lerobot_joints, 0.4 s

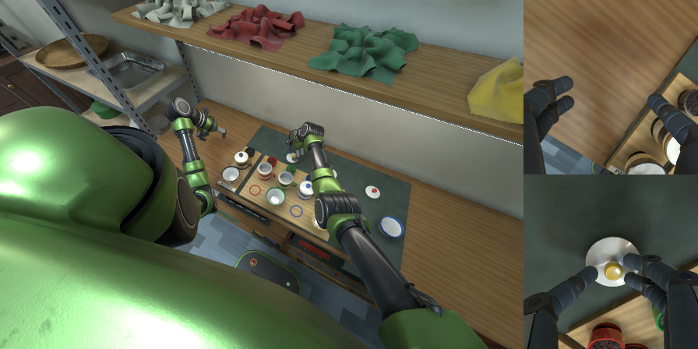R joints -30 47 43 23 -55 143, 671 166 886, 0 0 -100, -50 -86 0, 27, tips 0 -22 145, 12 22 147, -12 22 146. L joints 46 20 104 47 -111 91, 503 532 988, 27 15 -95, 50 -87 0, 79, tips 0 49 145, 12 -48 147, -12 -47 147. Torso joints 640. Base. Camera 94 36 1630, 45 25 -86, 49 -87 0
{"right_j1.pos": -30.4, "right_j2.pos": 46.7, "right_j3.pos": 42.7, "right_j4.pos": 22.6, "right_j5.pos": -55.5, "right_j6.pos": 143.5, "right_grip.pos": 21, "right_thumb_x.pos": 0.0, "right_thumb_y.pos": -22.4, "right_thumb_z.pos": 144.9, "right_index_x.pos": 11.5, "right_index_y.pos": 21.6, "right_index_z.pos": 146.5, "right_middle_x.pos": -11.5, "right_middle_y.pos": 21.6, "right_middle_z.pos": 146.3, "left_j1.pos": 46.0, "left_j2.pos": 19.8, "left_j3.pos": 104.3, "left_j4.pos": 47.3, "left_j5.pos": -111.4, "left_j6.pos": 90.6, "left_grip.pos": 63, "left_thumb_x.pos": 0.0, "left_thumb_y.pos": 49.0, "left_thumb_z.pos": 145.2, "left_index_x.pos": 11.5, "left_index_y.pos": -47.5, "left_index_z.pos": 146.8, "left_middle_x.pos": -11.5, "left_middle_y.pos": -47.4, "left_middle_z.pos": 146.7, "t1.pos": 640.1, "forward.pos": 0.0, "left.pos": 0.0, "turn_left.pos": 0.0}

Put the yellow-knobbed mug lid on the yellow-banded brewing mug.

{"right_j1.pos": -30.4, "right_j2.pos": 46.7, "right_j3.pos": 42.5, "right_j4.pos": 22.6, "right_j5.pos": -55.3, "right_j6.pos": 143.5, "right_grip.pos": 17, "right_thumb_x.pos": 0.0, "right_thumb_y.pos": -19.3, "right_thumb_z.pos": 144.3, "right_index_x.pos": 11.5, "right_index_y.pos": 18.1, "right_index_z.pos": 146.2, "right_middle_x.pos": -11.5, "right_middle_y.pos": 18.0, "right_middle_z.pos": 146.1, "left_j1.pos": 46.0, "left_j2.pos": 19.8, "left_j3.pos": 104.3, "left_j4.pos": 47.3, "left_j5.pos": -111.4, "left_j6.pos": 90.6, "left_grip.pos": 61, "left_thumb_x.pos": 0.0, "left_thumb_y.pos": 46.5, "left_thumb_z.pos": 145.2, "left_index_x.pos": 11.5, "left_index_y.pos": -45.7, "left_index_z.pos": 146.8, "left_middle_x.pos": -11.5, "left_middle_y.pos": -45.6, "left_middle_z.pos": 146.7, "t1.pos": 640.1, "forward.pos": 0.0, "left.pos": -0.1, "turn_left.pos": 0.0}
